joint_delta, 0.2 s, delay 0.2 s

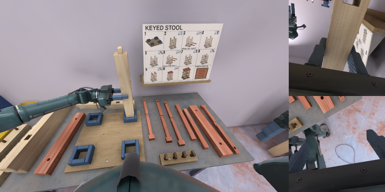R joints 47 135 -46 135 118 -77 23, 199 -430 255, 0 0 -100, -24 -97 0, 110. L joints 74 44 -94 85 4 49 69, 503 44 222, 0 -100 0, 100 0 0, 39. Torso joints 295. Base. Head -6 41. Camera 113 -9 532, 76 -8 -65, -11 -99 0

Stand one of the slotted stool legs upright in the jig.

L502500499501499498502522 B500500500
